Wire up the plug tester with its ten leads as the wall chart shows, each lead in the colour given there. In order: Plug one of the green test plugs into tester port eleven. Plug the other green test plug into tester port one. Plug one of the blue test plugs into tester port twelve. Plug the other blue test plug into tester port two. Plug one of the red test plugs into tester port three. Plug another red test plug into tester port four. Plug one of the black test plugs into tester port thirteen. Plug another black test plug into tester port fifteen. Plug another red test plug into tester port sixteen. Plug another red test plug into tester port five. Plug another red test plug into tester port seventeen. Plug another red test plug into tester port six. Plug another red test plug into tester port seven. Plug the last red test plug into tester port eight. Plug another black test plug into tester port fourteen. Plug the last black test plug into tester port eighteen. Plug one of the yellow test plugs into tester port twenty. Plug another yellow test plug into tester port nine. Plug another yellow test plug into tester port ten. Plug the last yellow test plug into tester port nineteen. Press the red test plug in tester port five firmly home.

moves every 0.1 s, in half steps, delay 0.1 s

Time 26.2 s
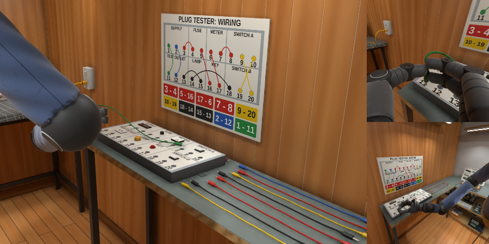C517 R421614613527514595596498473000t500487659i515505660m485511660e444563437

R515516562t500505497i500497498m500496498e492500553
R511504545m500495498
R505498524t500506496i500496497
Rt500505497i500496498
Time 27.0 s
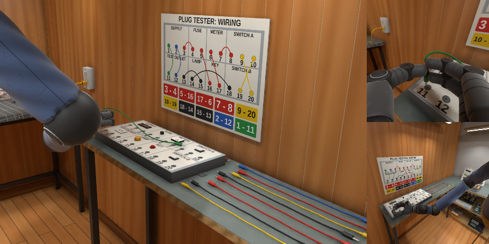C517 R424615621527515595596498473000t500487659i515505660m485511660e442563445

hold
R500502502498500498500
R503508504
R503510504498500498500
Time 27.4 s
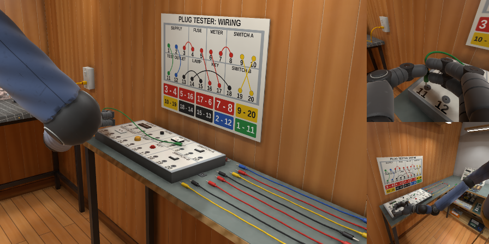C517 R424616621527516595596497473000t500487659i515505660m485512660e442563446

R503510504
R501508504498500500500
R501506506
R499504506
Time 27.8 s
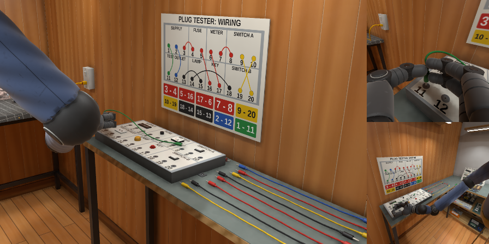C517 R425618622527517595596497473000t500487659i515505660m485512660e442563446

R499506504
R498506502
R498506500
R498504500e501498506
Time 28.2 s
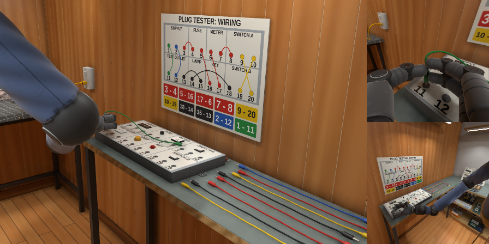C517 R425620622527517595596497473000t500487659i515505660m485512660e441564447

R498504498e501498506
R498504500e500500502
Re500502500
Rt500504498m500496498
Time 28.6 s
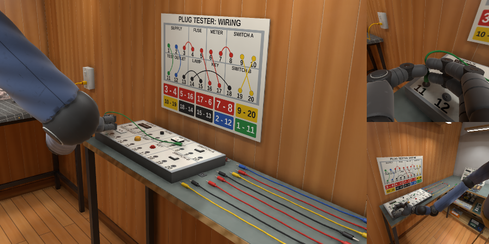C517 R425620622527517595596497473000t500487659i515505660m485512660e441564447

Ri500497498
Rt500506496i500496497m500494497
R498504500t500509495i500493496m500492496
R498510500t500511493i500492495m500490495
R498512498
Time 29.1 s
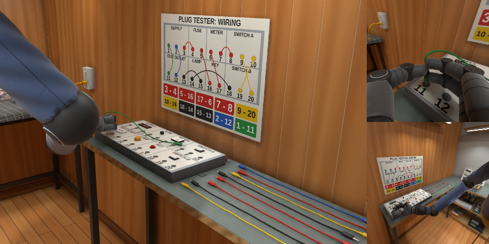C517 R425621622527517595596497473000t500488659i515504660m485512660e441564447

R498512500
R498512500
R498516498
R498518498
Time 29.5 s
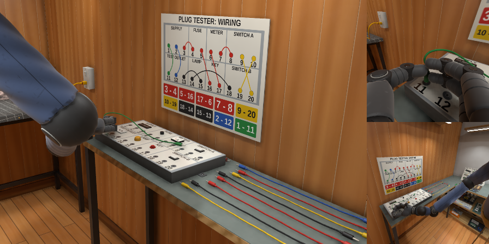C517 R426622623527516595596497473000t500488659i515504659m485512660e440565448

R498520498
R498514500
R498512500
R498506500e503498504
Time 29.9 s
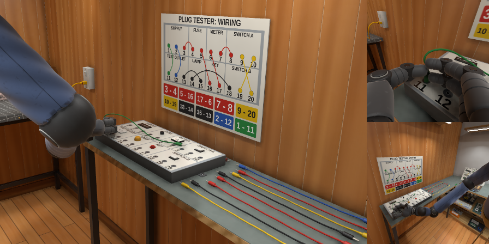C517 R426623622527516595596497473000t500488659i515504659m485512660e439565448

R498500500e507496503
R498498500
hold
hold
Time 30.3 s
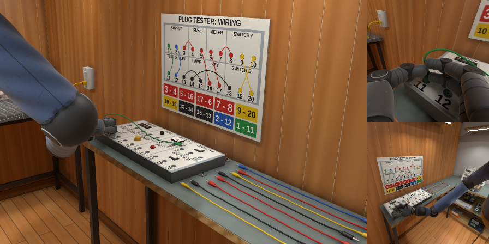C517 R426623622527517595596497473000t500488659i515504659m485512660e440565448

hold
Rt500506495i500499497m500494496
Rt500499499i500507500m500501499
Rt500494500i500513501m500505500
Rt500493501i500512501m500506500
Rt500493501
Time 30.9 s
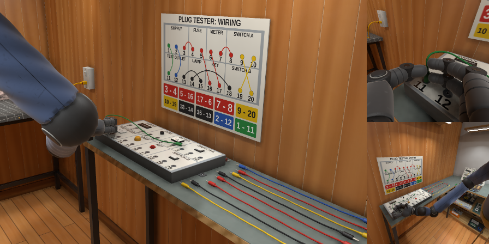C517 R426623622527517595596497473006t500485658i515513660m485514660e440565448

Rt500497500i500503500m500502500
Rt500500499
Rt500501500
R496498499
R495496495
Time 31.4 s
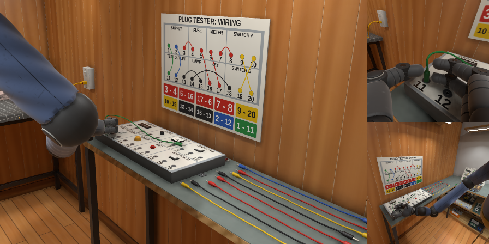C517 R425623622527517595596497473014t500481658i515518660m485517660e440565448

R494492491
R493486485
R492480479
R490474469
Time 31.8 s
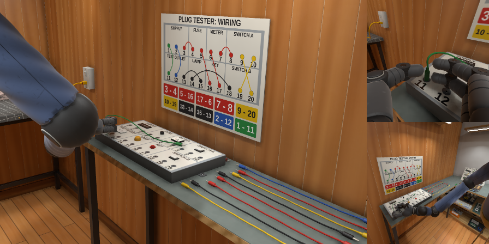C517 R425621619527517595596497473014t500481659i515518660m485517660e441564444

R487464456e519488462
R492458442498498500500e532474449
R515452442490490502500e565442436
R542452447478480504500e594406432
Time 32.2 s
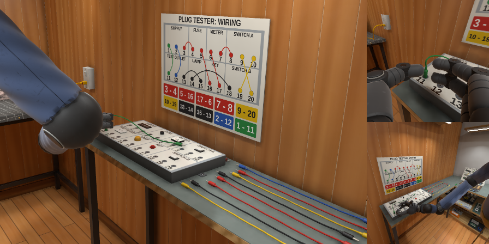C517 R424613608525520595597497475014t500481659i515517660m485517660e449558434

R557456460470472504500e613376445
R562466471466468503500e612360467
R561472480462466502500
R562476481460464502500
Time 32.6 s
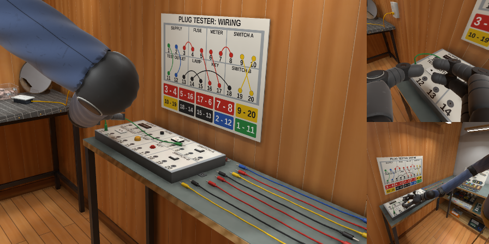C517 R438606600503544590600495499014t500481659i515518660m485517660e470533426

R560476484457462499500i500499500
R562478483456462497500e568358545
R562480485456462493500e556362564
R564482485455462491500e542372579
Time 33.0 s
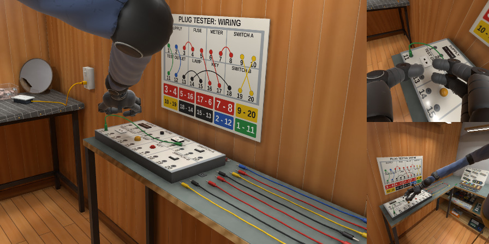C517 R450603596485567572596494526013t500481659i515517660m485517660e483506433

R564482485456462486500e532376587
R562484485456462484500e521384602
R562486485457462480500e509392615
R562490485459464478500e498400621
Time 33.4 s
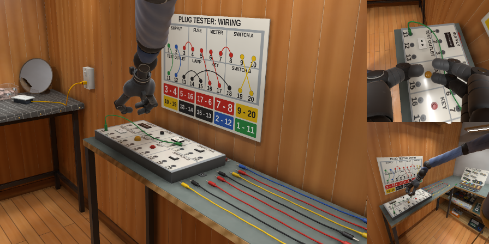C517 R464601592478586545585494552013t500481659i515517660m485517660e488484451

R564492485460464473500e488404623
R564494485462462471500e478414623
R566496485465462468500e472426622
R568498482467462466500e465434619
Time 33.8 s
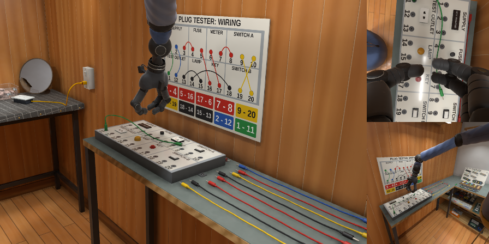C517 R476601588486597522570494571013t500481659i515517660m485517660e485466473

R571502479470462463500e461440610
R573506479472462461500e461456600
R571514479479468466500
R564524481484476473500e479514547
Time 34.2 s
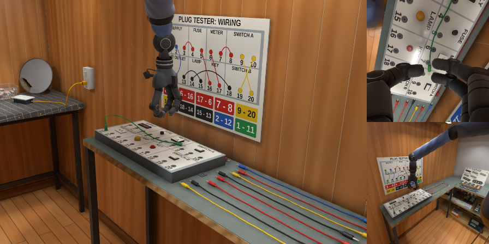C517 R492603583507600503548494588013t500481659i515517660m485517660e478457490

R544528487490486482500e488538523
R519536492e493548514
R504526497
hold
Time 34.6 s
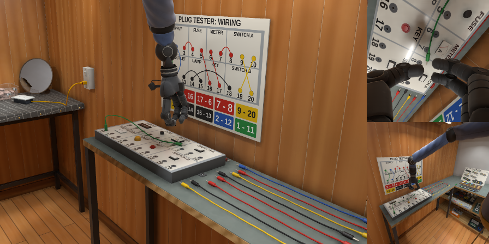C517 R498610581515599499542495591013t500481659i515517660m485517660e477463492

hold
hold
R504512499500504498500
R511528496502506498500
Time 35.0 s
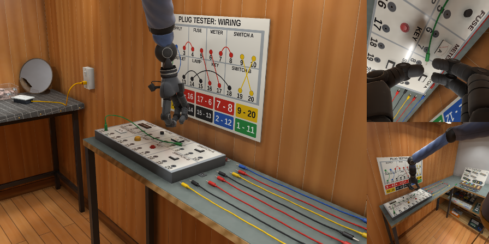C517 R499610581516599499542494590013t500481659i515517660m485517660e477463492

R519550492502510498500
R525558491502512498500
R517562493500508498500e485554515
R511552496500506498500
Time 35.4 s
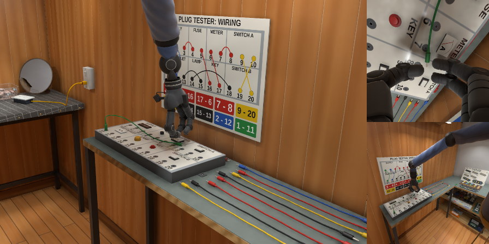C517 R503623579516599498548494587013t500481659i515517660m485517660e475473493

R502536498
R494522493502502498500e498536492
R487508484e509532472
R482500479e511522471
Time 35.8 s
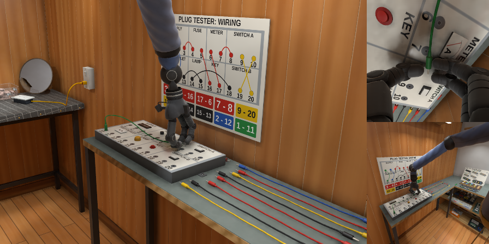C517 R503628578517599498550493586013t500481659i515517660m485517660e475479491

R476498493
R473498507
R471498518
R475498517
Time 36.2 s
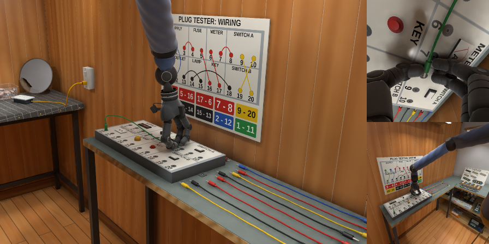C517 R498629578517599499550493586013t500481659i515517660m485517660e476481490

R478498515
R480496510
R485496507
hold
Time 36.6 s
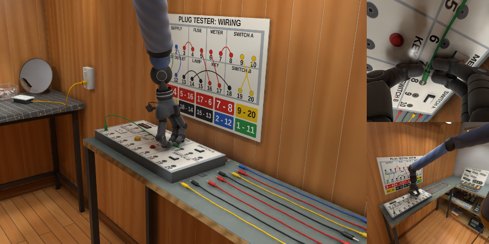C517 R495629580517599498550493586013t500481659i515517660m485517660e475481492

hold
hold
hold
R498498500
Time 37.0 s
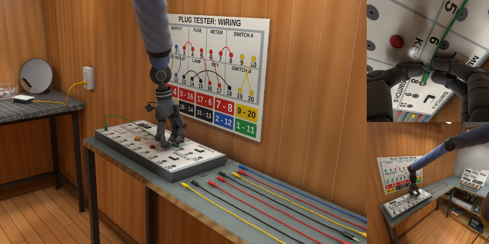C517 R495629580517599498550493586013t500481659i515517660m485517660e474481492

R498500500
hold
hold
hold
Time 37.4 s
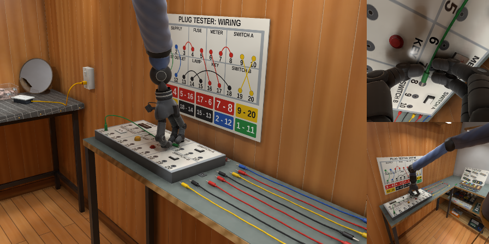C517 R495629580517599498550493586013t500481659i515516660m485517660e474481492

R498500500i500501501
R498502500
hold
hold
Rt500505500i500496501m500495500
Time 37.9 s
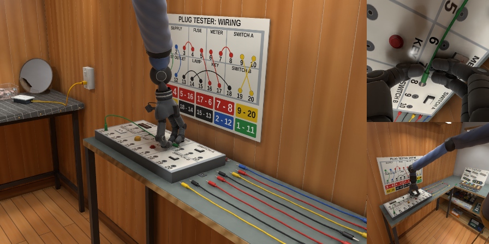C517 R495629580517599499550493586013t500481658i515516659m485517660e474482492

hold
Ri500496500m500495500
Rt500504500i500495500m500495500
Rt500499500m500495500
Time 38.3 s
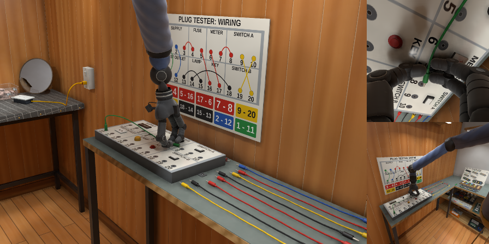C517 R495629581517599499550492586004t500486659i515513660m485512660e475482492

Ri500496501m500501500
Ri500495500
hold
Ri500496501
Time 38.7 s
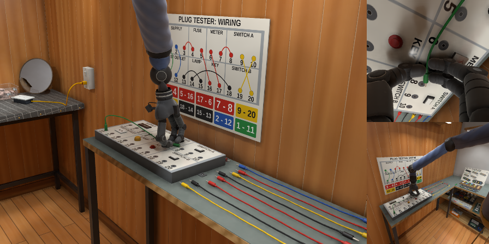C517 R495629581517599499550493586003t500485658i515508659m485513660e474482492

Ri500496501
Ri500496501
Rt500501500i500501501m500499500
Rt500503499i500501500m500497499
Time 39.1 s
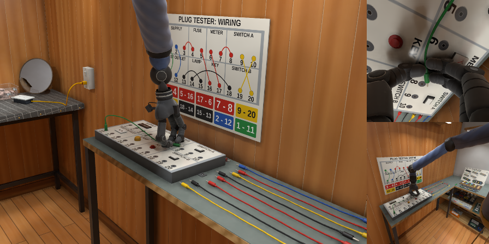C517 R495629581517599499550493586002t500485659i515505659m485513660e474482492

Rt500504498i500500499
Ri500499500
hold
R496496499m500498499
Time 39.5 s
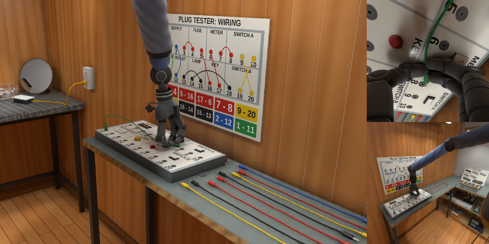C517 R495629580517599499550493586000t500486658i515506659m485512660e474482492

R496488499
R498474500
R498456500t500502499e504470501
R498452500t500501500
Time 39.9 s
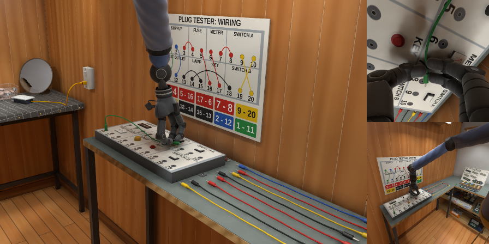C517 R495625580517599499550493586000t500487658i515506660m485512660e476478491

R498456500
R496470499
R498484500
hold
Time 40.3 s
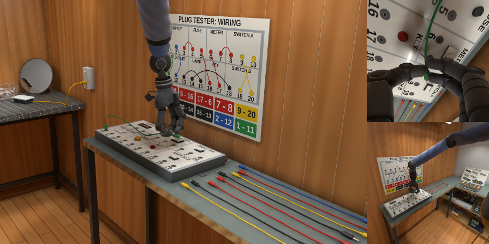C517 R495618580517598499550493586000t500486658i515506660m485511660e477474490

hold
hold
R487478507t500502499
R478458513500500502500t500503499m500498499
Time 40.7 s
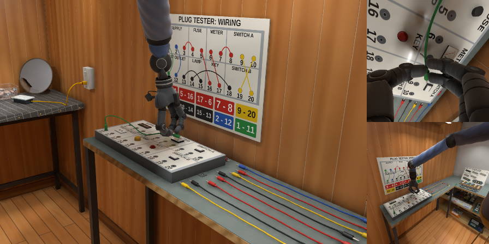C517 R493616581517599499550493586000t500486658i515506660m485511660e477473491

R475448517509506516500i500498499
R475452517517512531500
R473456516524518540500t500503498i500497499m500497499e530514429
R465462519527520543500t500504498e527526421
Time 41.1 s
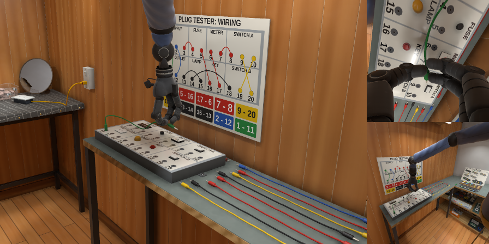C517 R488608585500600508558493582000t500487658i515506660m485511660e481471481

R463468520531520545500t500505497i500496498m500496498e527544409
R459474520533522544500m500495498
R455480517535522542500t500506497i500496498
R451480520537524540500
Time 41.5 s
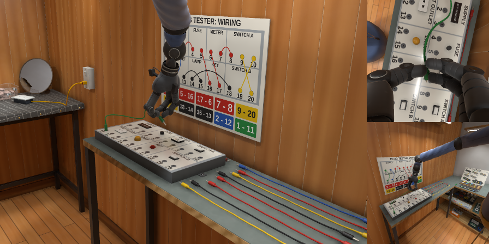C517 R479602589474591532571496570000t500487658i515505660m485511660e486481461

R449486520538526537500i500496498m500494497
R447488521540528535500e489602396
R446492523539530533500e479604398
R442494528540534529500
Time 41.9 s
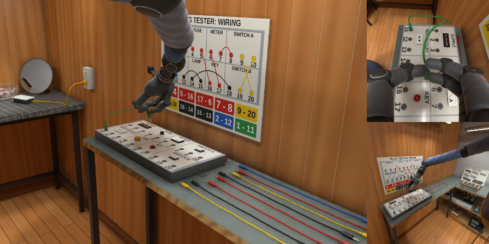C517 R469599595463571559584498554000t500487659i515504660m485511660e485500441

R439500533540536527500
R436502537541538522500
R434510546538540519500e432634446
R433522552536544515500e422634469
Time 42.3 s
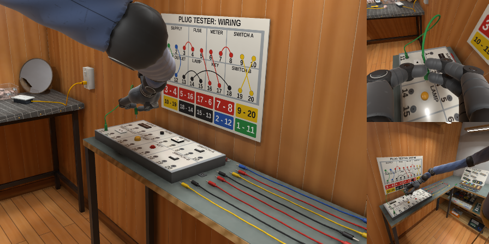C517 R456600603472547583595501531000t500487659i515504659m485511660e475525427

R440544559531548512500
R453570562524548509500
R472572575517538505500e411612553
R488560590509524502500e433572585
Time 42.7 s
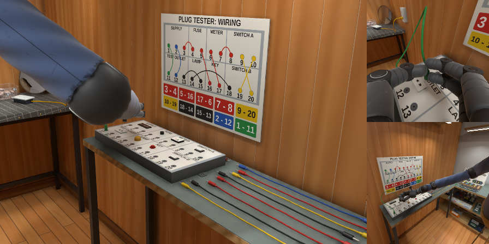C517 R448611617496532595600505503000t500487659i515504659m485511660e457550431

R497538598504512499500e456538597
R497520596e470520596
R497508576e481508577
R497502554e485504556
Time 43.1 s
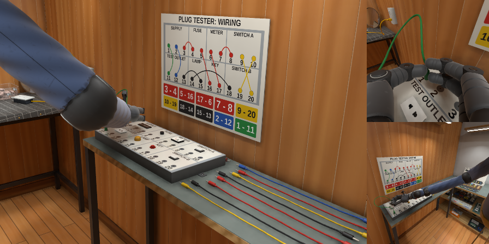C517 R448616636500530595600505498000t500487659i515504659m485511660e450555449

R497498527e492502530
Re496500513
Rt500505497i500497499m500495498
Rt500503498i500499499m500497498
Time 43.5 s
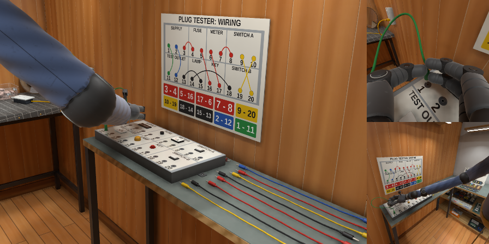C517 R448616639501530595600505498000t500487659i515504660m485511660e449555453

hold
hold
R498500502
hold
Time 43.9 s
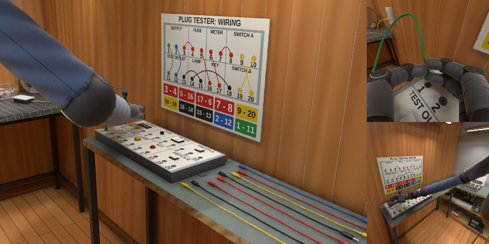C517 R448617640501530595600505498000t500487659i515505660m485511660e449555453

hold
hold
R498500498498502500500
R497502496498502498500
R497502496497500496500
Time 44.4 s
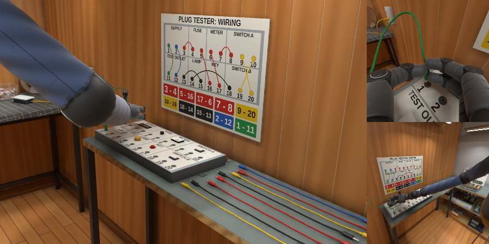C517 R448617639502531595600505497000t500487659i515505660m485511660e449555453

R500500498495500497500
R500502500
R499504504
R497506505
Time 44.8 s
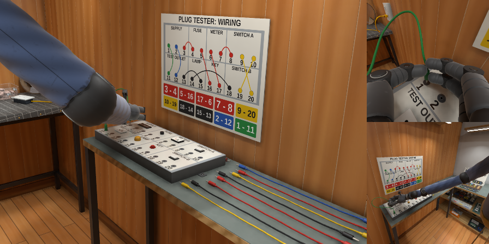C517 R448618639502533594600503497000t500487659i515505660m485511660e449555453

R497504505
R496506503
R496504503
R496504501
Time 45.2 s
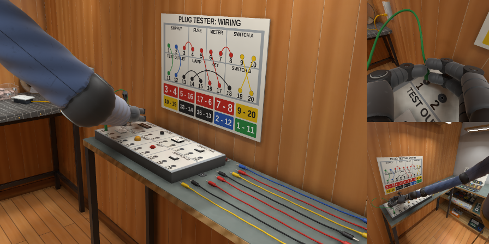C517 R448620640502533594600503497000t500487659i515505660m485511660e448556454

R498504500
R498504500
Rt500504498i500497499m500496499
Rt500505498
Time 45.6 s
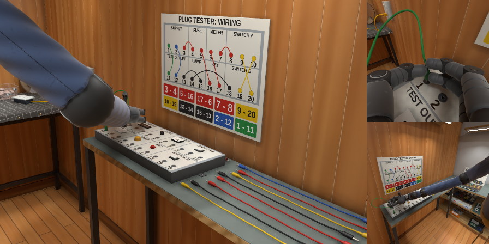C517 R448620640502533595600503497000t500487659i515504660m485511660e448556454

Rt500505497i500497498m500495498
Rt500506497i500496498m500494497
hold
Rt500507496
Rt500508495i500495497m500492496
